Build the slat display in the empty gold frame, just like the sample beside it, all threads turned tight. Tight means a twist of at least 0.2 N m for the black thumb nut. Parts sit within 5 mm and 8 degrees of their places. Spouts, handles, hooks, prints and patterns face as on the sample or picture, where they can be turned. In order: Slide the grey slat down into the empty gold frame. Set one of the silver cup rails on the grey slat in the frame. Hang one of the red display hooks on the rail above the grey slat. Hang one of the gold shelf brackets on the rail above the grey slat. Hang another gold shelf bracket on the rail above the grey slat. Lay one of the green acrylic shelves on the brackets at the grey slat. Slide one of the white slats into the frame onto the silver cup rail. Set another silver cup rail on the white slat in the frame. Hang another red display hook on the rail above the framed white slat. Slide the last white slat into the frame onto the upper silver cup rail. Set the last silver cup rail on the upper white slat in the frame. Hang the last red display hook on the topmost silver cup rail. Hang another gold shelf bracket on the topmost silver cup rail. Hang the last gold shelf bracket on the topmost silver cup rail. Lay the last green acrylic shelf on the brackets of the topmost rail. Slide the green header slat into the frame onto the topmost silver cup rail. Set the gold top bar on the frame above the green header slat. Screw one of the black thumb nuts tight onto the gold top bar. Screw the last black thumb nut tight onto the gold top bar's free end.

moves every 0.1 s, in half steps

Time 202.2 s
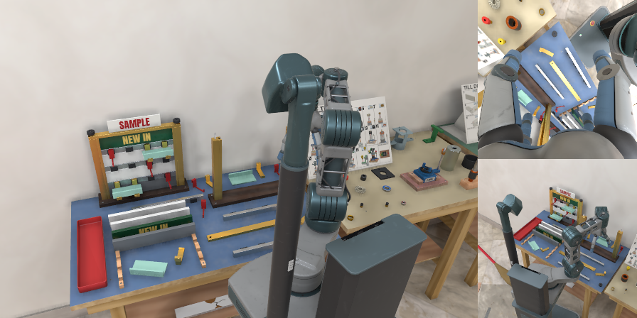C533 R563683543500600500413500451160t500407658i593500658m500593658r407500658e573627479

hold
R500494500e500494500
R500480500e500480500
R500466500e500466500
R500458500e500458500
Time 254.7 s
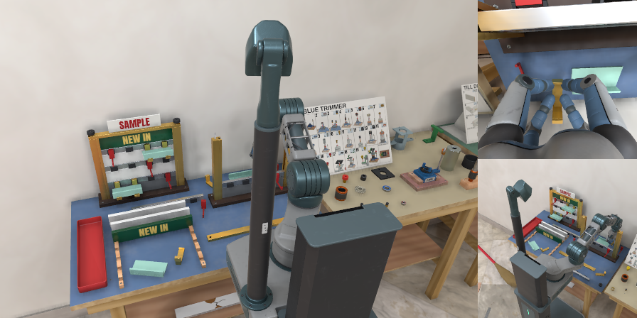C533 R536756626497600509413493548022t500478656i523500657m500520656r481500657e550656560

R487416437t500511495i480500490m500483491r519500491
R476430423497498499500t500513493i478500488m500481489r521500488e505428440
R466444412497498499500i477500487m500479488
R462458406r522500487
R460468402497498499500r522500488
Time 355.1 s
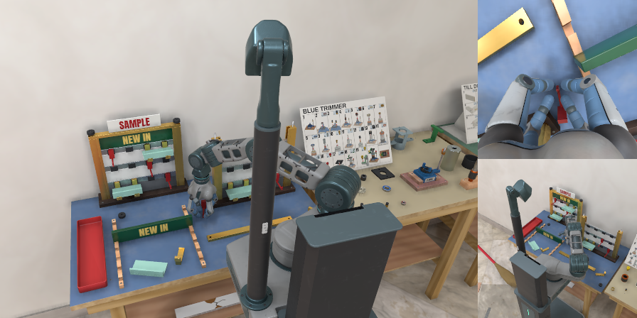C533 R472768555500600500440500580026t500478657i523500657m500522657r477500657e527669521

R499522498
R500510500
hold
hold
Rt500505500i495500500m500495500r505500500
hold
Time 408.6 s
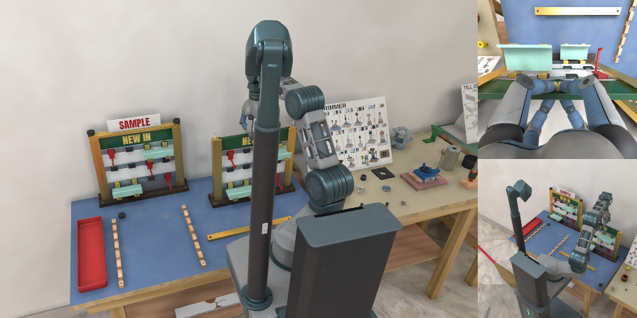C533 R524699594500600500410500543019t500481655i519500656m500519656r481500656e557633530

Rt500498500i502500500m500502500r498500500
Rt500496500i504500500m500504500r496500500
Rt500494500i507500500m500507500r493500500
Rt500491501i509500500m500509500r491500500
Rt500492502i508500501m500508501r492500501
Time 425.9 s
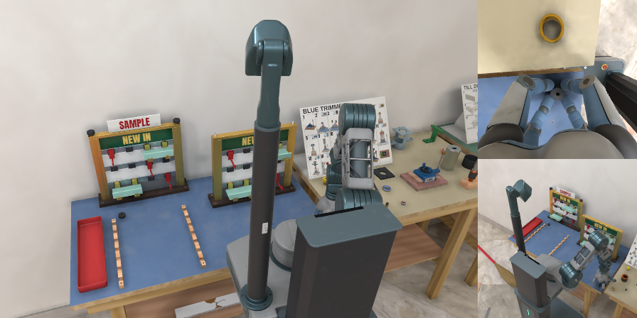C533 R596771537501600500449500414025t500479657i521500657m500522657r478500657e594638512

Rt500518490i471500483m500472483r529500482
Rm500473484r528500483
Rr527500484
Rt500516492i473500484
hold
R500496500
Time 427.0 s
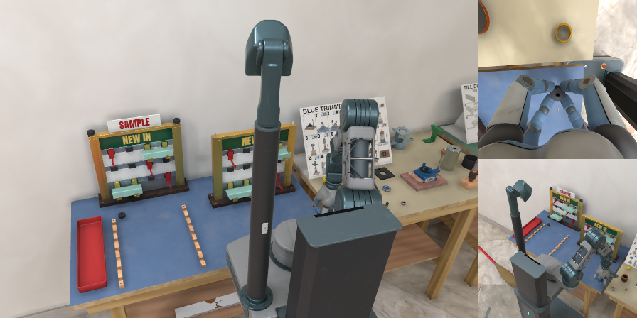C533 R595761540501600500450501413021t500480656i520500656m500521656r480500656e592630505

R480402550
R480402555500498500500
R478404559500496500500
R476406560
R474408564498496501500
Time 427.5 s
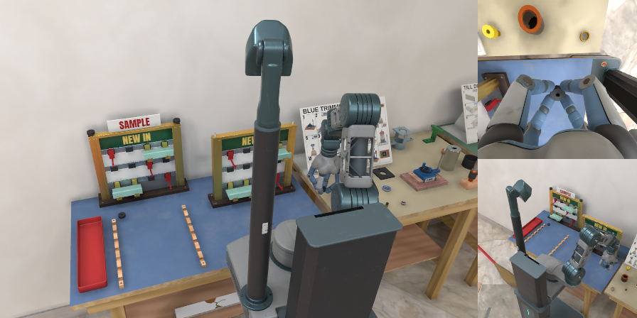C533 R589732556500600500453500412021t500481656i520500656m500521656r480500656e589623498

R473408566
R474410568500496500500
R474412571500496500500
R474414571499496498500e486510537
R470416573499496498500
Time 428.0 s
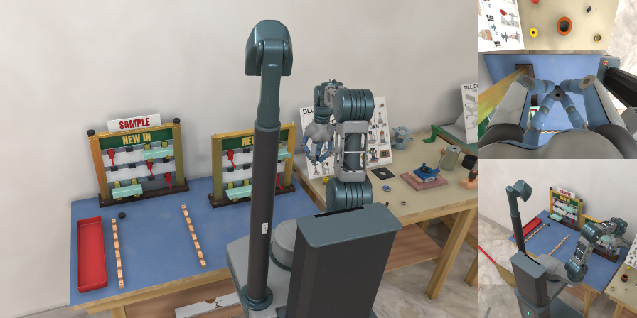C533 R582708574500600500456500410021t500481656i520500656m500521656r480500656e586623504

R466418573500496500500
R461422577500496500500
R457428579500496500500
R450438579500496500500
R445450577500496500500e463538587
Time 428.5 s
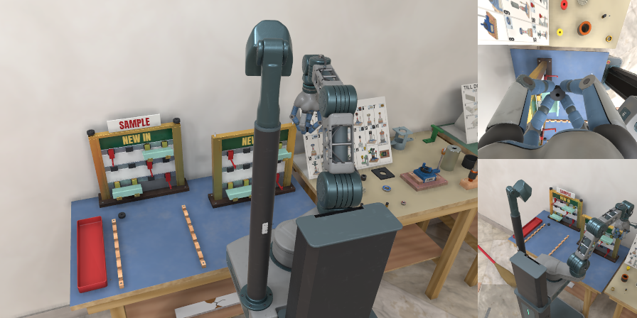C533 R573689592500600500459500409021t500481656i520500656m500521656r480500656e578627522

R445468567500496500500
R453486553
R464496537500498500500
R476502522
R492502510
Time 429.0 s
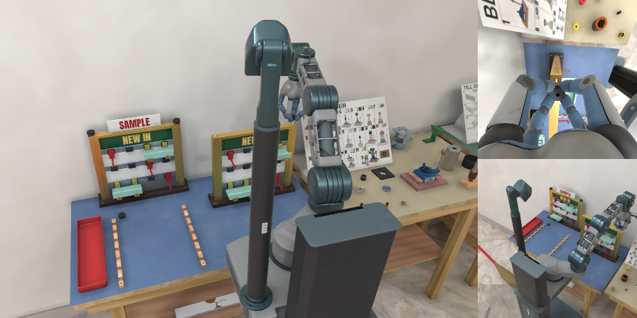C533 R561684606500600500461500408021t500481656i520500656m500521656r480500656e570634536

R498500504
R498500501
hold
hold
hold
R501500502
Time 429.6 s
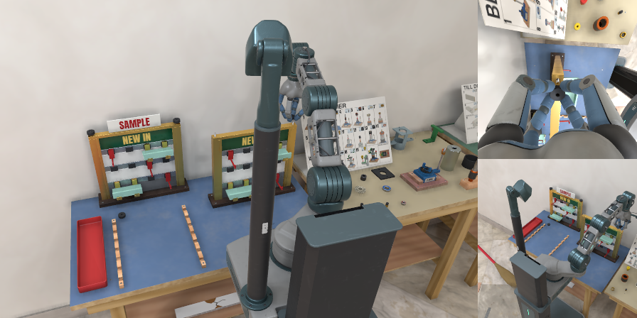C533 R560684607500600500461500408021t500481656i520500656m500521656r480500656e570634537

R504502502
R507504503t500515492i473499484m500473483
R508506502
R509506504
R508506505
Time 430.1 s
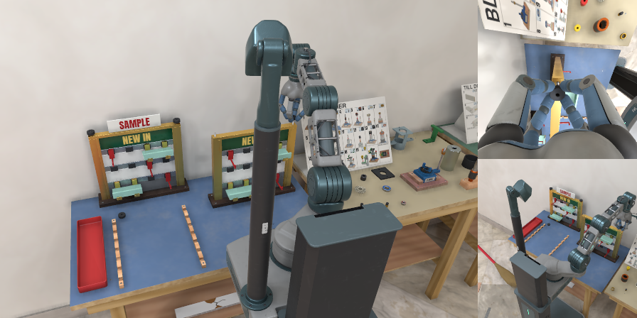C533 R562685607500600500461500408021t500480656i520500656m500520656r480500656e571635537

R505508504
R503510501
R502512499
R500512500
R498512501
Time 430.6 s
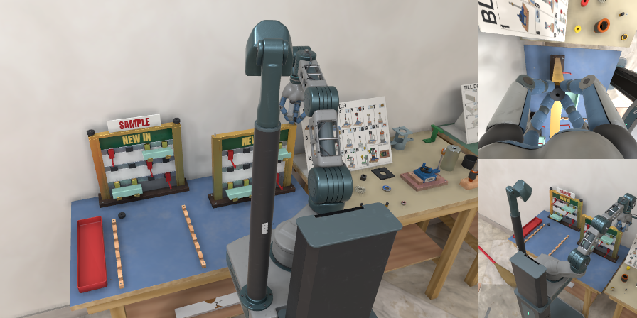C533 R563688608500600500461500408021t500480656i520500656m500520656r480500656e571635537

R498508501
R498506501i473499484r527499483
hold
hold
R498502501500546500500t500514493i474499484m500474484r526499484e500504500
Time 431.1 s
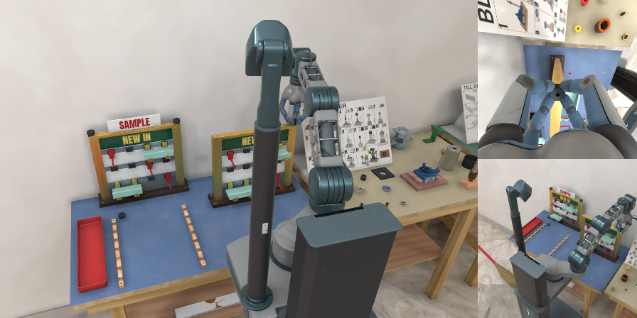C533 R563689607500600500461500408021t500480656i520500657m500520656r480500656e571635537

R498502501500592500500i474499485r526499485e501502497
R498500501500612500500i474499485m500475485r525499485e499500498
R497500502500614500500i475499485r525499485e499500498
R497500502500614500500t500513494i475499486r525499486e499500498
R497500502500612500500i475499486r525499486e497498499
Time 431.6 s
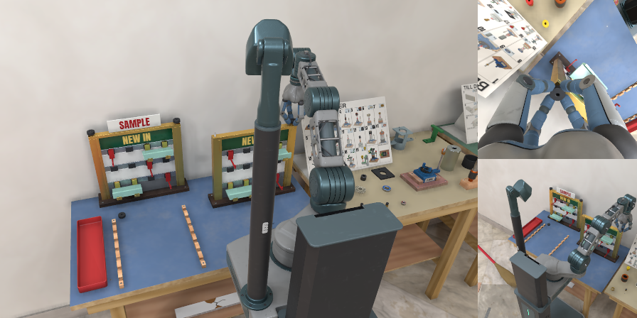C533 R563689607500600500402500478021t500480656i520500657m500520656r480500656e572635537

R497500502500612500500i475499486r525499486e494496499
R497500502500614500500i475499486m500476486r525499486e494496499
R497500502500614500500i475499486r525499486
R497500502500612500500i475498486r525498486
R497500502500612500500i475498486r525498485
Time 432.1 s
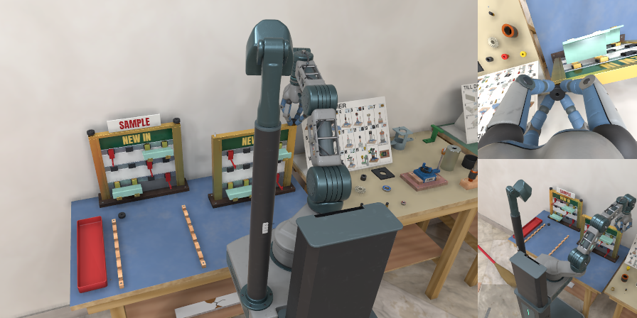C533 R563689607500600500431500573021t500480656i520500657m500520656r480500656e569633536

R497500502500614500500i475498486r525498485
R497498502500614500500i475498486r525498485
R497498502500612500500i476498486r525498485
R497498502500612500500i476498486r525498485
R497498502500614500500i476498486r525498485
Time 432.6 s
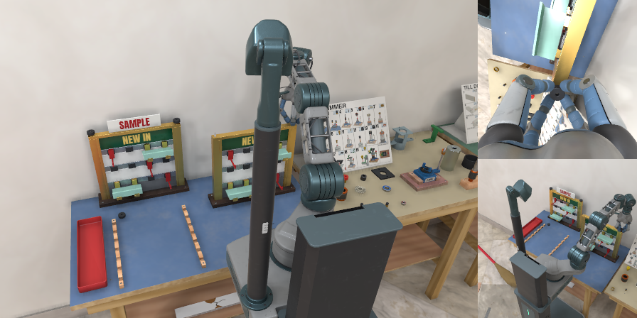C533 R563689607499600500528500596021t500480656i520500656m500520656r480500656e563633539

R497498502500614500500i476498486r525498485
R497498502501612497500i476498486r525498485
R497498502501612497500i476498486r525498485
R497498502500614500500i476498486r525498485
R497498502500614500500i476498486r525498485
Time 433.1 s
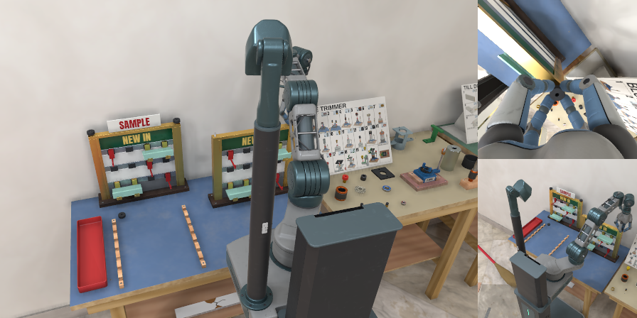C533 R563689607500600500597500524021t500480656i520500656m500520656r480500656e555632543

R497498502502612499500i476498486r525498485
R497496502502612499500i476498487r525498485
R497496502500614500500i476497487r525498485
R497496502500614500500i476497487r526497485
R498496501502612499500t500510496i481498491m500481490r520498490
